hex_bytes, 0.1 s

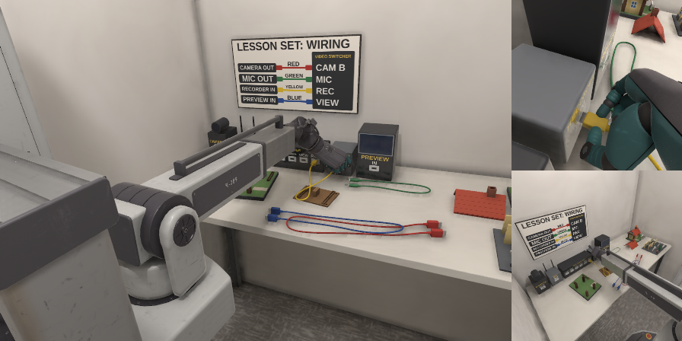R 248 559 1155, 19 88 44, 88 5 -47, 0, tips 17 33 103, 19 60 103, 6 35 83, -8 30 75, -17 31 66. Base. Camera 596, -3 43 90, 100 8 0

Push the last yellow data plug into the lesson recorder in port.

81580080C80C7FB814FE88018127F88017F17F78008017F28017FD7F48007FB7EF7FB8007FF
